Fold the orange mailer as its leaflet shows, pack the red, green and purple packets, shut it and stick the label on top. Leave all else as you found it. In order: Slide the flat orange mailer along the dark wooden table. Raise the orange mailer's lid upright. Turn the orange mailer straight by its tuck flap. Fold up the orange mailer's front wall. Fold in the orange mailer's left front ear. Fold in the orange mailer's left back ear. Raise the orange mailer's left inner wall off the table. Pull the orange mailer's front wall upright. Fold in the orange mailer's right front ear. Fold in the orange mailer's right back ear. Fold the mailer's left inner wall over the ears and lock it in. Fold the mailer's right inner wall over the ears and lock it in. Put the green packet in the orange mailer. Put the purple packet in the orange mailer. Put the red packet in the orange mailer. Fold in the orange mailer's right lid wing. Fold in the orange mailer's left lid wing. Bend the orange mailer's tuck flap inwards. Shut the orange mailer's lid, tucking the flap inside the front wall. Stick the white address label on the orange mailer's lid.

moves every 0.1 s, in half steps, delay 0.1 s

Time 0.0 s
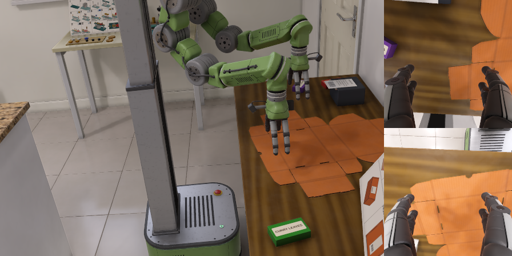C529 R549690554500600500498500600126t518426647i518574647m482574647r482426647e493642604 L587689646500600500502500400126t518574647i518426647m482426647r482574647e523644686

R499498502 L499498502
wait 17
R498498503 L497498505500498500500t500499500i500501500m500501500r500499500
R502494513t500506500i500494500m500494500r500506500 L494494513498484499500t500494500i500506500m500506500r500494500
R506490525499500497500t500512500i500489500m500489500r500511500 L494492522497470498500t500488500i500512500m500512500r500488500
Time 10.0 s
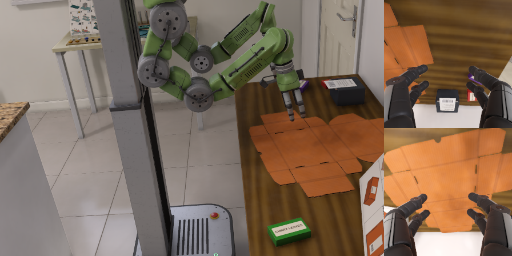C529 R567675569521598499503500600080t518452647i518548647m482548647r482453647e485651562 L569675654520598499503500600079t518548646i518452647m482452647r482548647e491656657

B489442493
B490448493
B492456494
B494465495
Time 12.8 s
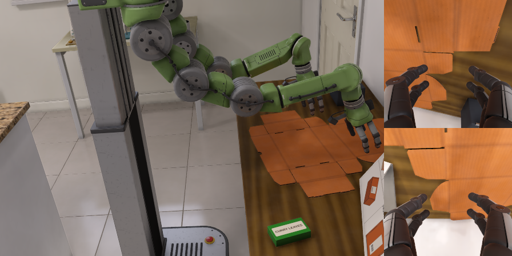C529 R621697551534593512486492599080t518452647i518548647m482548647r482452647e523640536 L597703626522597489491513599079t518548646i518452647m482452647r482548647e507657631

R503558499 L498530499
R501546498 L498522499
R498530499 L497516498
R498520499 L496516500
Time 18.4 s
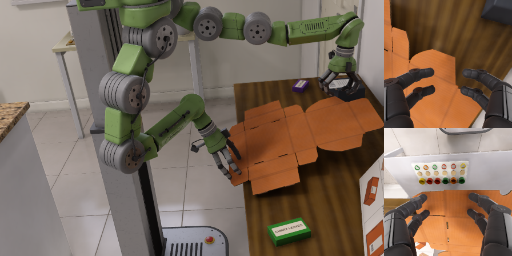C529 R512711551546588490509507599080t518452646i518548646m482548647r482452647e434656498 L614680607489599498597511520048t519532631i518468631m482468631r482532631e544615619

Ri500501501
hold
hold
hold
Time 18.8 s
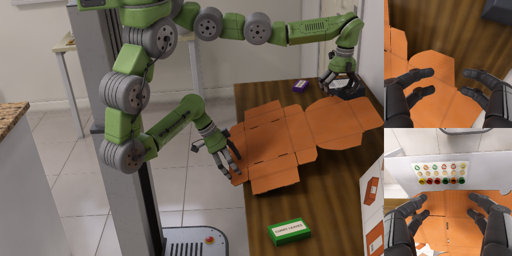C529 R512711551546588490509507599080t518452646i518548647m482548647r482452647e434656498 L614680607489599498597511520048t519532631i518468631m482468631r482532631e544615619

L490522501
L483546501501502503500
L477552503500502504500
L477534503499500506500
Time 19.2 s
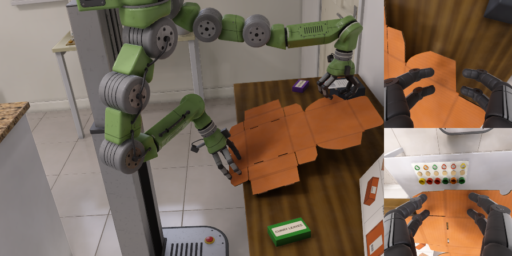C529 R512711551546588490509507599080t518452646i518548647m482548647r482452647e434656498 L612687607488599498597512519048t519532631i518468631m482468631r482532631e543618619

L470518503498498511500
L461506502496500514500
L460504504497500512500
L465510504498500508500
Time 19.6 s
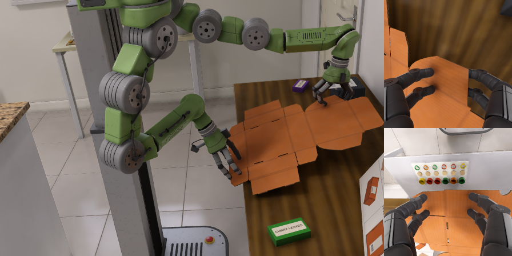C529 R512711551546588490509507599080t518452646i518548647m482548647r482452647e434656498 L606690607481598496596520519048t519532631i518468631m482468631r482532631e541621620

L477510503
R500500500 L487506502
R500492500i500501500
R500480500
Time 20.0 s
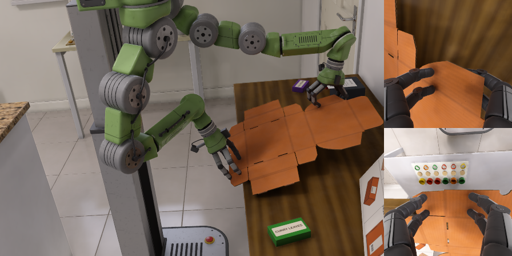C529 R512711551546588490509507599080t518452646i518548647m482548647r482452647e434656498 L602692608478598496596522519048t519532631i518468631m482468631r482533631e539624621

R502466504499500495500
R507456511499500490500 Lr500499500
R528454531500500484500i500499500
R550458552499500478500
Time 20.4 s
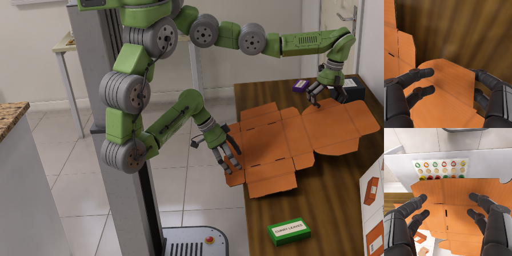C529 R513704552550586489509507599081t518452646i518549647m482548647r482452647e437656498 L602692608478597496596522519047t519532631i518468631m482468631r482532631e539624621

R567466560498500476500
R577476554500498477500
R583488532502498482500 L497498501
R584500512
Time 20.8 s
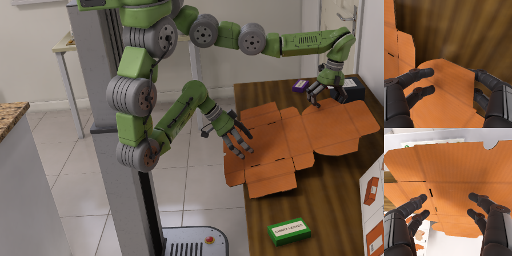C529 R528697563563577490509505599080t518452646i518548647m482548647r482452647e445662509 L602692608478597496596522519047t519532631i518468631m482468631r482532631e539624620

R572510497500500496500
R557518495
R530530497
R510540499
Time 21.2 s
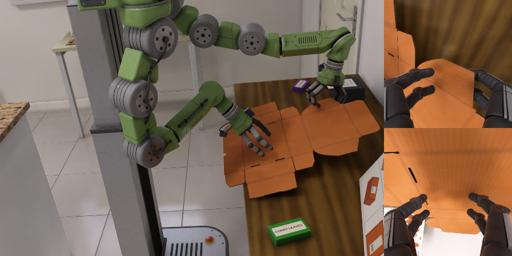C529 R543700563565575490510505599080t518452646i518548647m482548647r482452647e446665518 L602692608478597496596522519047t519532631i518468631m482468631r482532631e539624620

R498540499
R495536497i500501500
R494530499
R494526499
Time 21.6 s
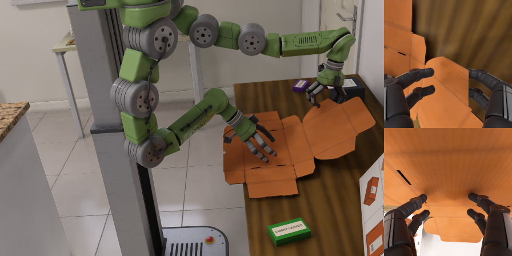C529 R544706563566575491510504599080t518452646i518548646m482548647r482452647e446665517 L602692608478597496596522519048t519532631i518468631m482468631r482532631e539624620

R495522497 Lt500500499
Ri500503501
Lr500499499
Ri500504502
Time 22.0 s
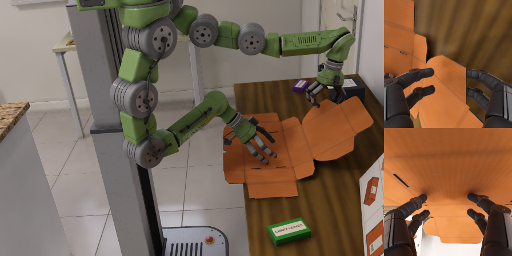C529 R544707564566574492510502600078t518452646i518546646m482548647r482452647e445665517 L601692608478597496596522519048t519533631i518468631m482468631r482532631e539624620

Ri500505502 L496496500
L475488499501504494500
Ri500506502 L450476498503508488500
L431466498503512483500
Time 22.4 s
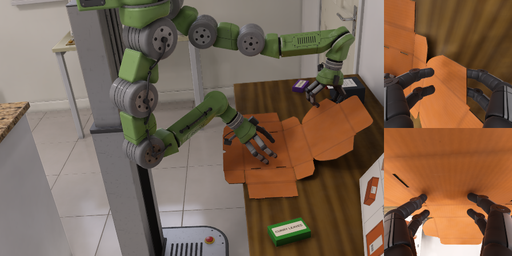C529 R544707564566575493509501600078t518452646i518545646m482548647r482452647e445665517 L599691608481598497596520518049t519533630i518468631m482468631r482533631e532630621

Ri500507502 L426446502503514476500t500498500
L425434508504516474500
Ri500508501 L417434513502518478500
Re503504502 L411444516502520482500e392490516
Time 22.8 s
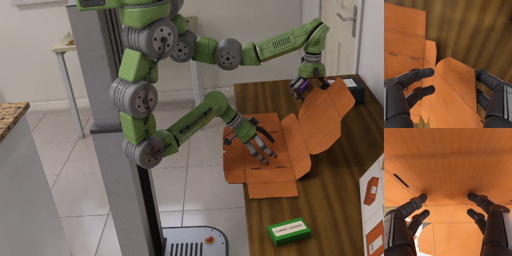C529 R544707564566575493509501600078t518452646i518546647m482548647r482452647e445665517 L584679608498600500600502508048t519532631i518468631m482468631r482533631e510638622

Ri500509501e503504499 L404456519501518487500e388484518
L400466518502518489500
Ri500509501 L396480516501516491500t500500501r500498500
L394492512501512491500t500500501
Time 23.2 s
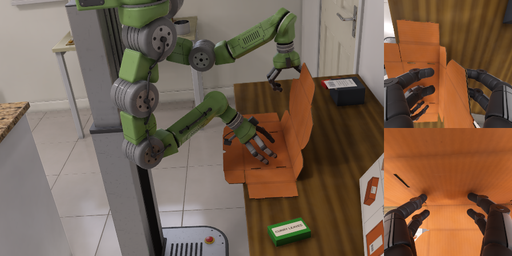C529 R544707564566575493509501600079t518452646i518546646m482548647r482452647e445665517 L565671612510600500599490495047t519531631i518468631m482468631r482533631e486638626

Ri500510501 L393508510501506491500t500501500r500497499
L394520508501502491500
L397534507501502491500
Ri500511501 L401542508498502492500r500497499
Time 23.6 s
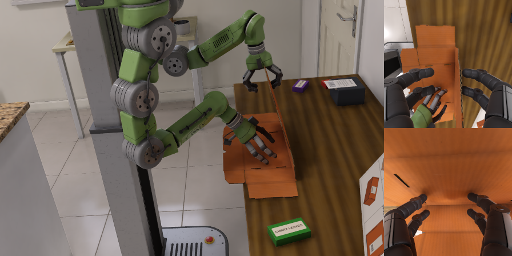C529 R544707564566574493509501600079t518452646i518546647m482548647r482452647e445665517 L546671613517599500598483491048t519532631i518468631m482468631r482533631e468642630

Re504500500 L408554509498500492500e388542537
Ri500511500e504498500 L423552507500500493500e407542537
Ri500512500 L456532503500500496500
hold
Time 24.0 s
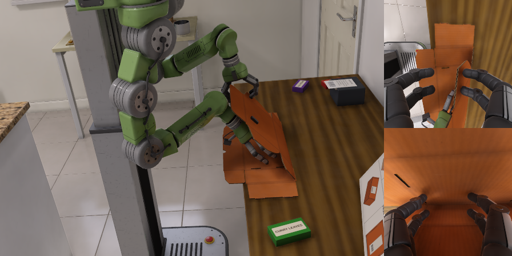C529 R543707564566574492510501600079t518452646i518547647m482548647r482452647e445665517 L526681615525597499596475491048t519532631i518468631m482468631r482534631e443651638

L500506500
Lr500494500
L513498498r500493500
Ri500512500 L544474497500500507500
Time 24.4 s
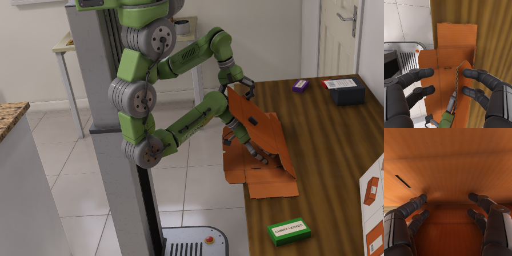C529 R543707564567574493510501600080t518452646i518547647m482548647r482452647e445665517 L525682615525597499596475491048t519532631i518468631m482468631r482534630e443651638

L579454494502500513500
L602446494502500513500
L608456496502500513500
L609468506500500512500r500500499
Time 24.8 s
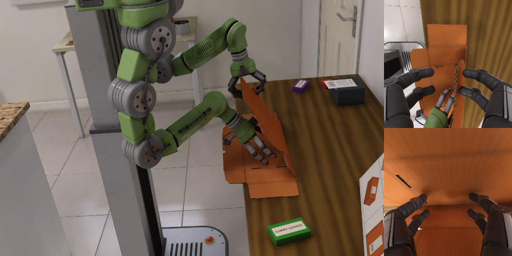C529 R543707564566574493509502600081t518452646i518548647m482548647r482452647e445665517 L541673614518598500598482491048t519532631i518468631m482468631r482528630e466645630

L601480522499500509500r500501500
Ri500511500 L588492552500498507500r500502500
L566498568501496503500
L529504560500496493500r500502501
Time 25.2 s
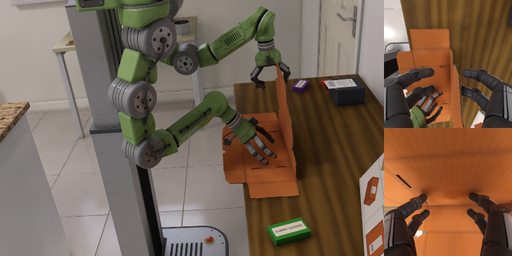C529 R543707564566575493509501600081t518452646i518549647m482548647r482452647e445665517 L559670620510600500599490492048t519533631i518468631m482468631r482530630e485638628

L486510538499498483500
Ri500511500 L438518514498498476500r500502500
R495520497i500511500 L405524494500498474500
L391528483500500474500
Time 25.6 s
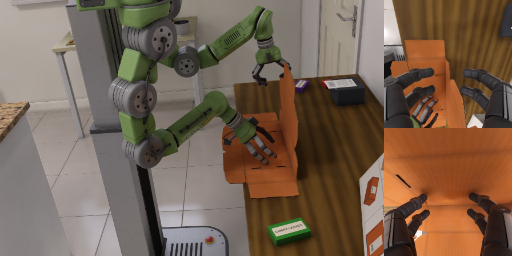C529 R543707564566575493509501600081t518452646i518548646m482548647r482452647e445665517 L554672626522598499597478494048t519533631i518468631m482468631r482532631e468648630

R495520497 L394528477499500478500
R490516496i500510500 L403532467498500487500
R482510496e502498497 L412536456r500498500e409516545
R473500495 L418542445
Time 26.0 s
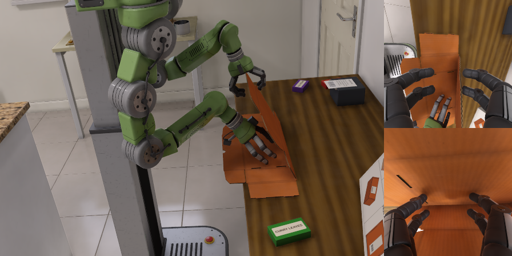C529 R543707563566575492510502600084t518452646i518551646m482548647r482452647e445665516 L533679620535594499594465494048t519532631i518468631m482468631r482534631e442653636

R470492496494500506500i500505500 L423546439
R483490497496500514500i500501500e501494494 L427552435e491506588
R498492499502500524500i500494500 L434558436r500498500
R509496501505498531500i500491500 L444566442
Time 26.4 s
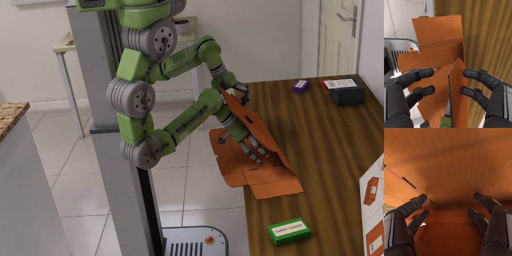C529 R538705563561579491509504599089t518452646i518557646m482548647r482452647e445664517 L518688607535594499593465494048t519532631i518468631m482468631r482534631e438655654

R517496503507498535500 L453576450r500496500
R520498503506498536500t500499500i500498500 L462584463r500491500
R524496503506498536500t500505501i500492501m500492500r500508500 L470592477r500486501
R524496503505498538500t500510500i500482501m500484499r500516499 L474602489r500482503
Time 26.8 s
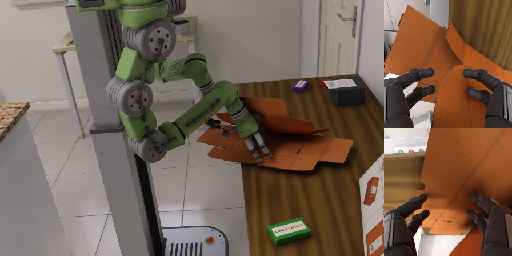C529 R540705563541591496507501600088t518452646i518555645m482548647r482453647e453664526 L511697598540592496592460498048t519532631i518468631m482468631r482544627e445655664

R499502497500500500500t500514500i500473501m500480498r500520498 L501498498502500501500i500499500m500499500r500480505
Rt500511499i500470500 L505488496503502502500r500478507
R491504495i500483498 L518480485503502499500r500491504
Rr500502500 Lr500497503
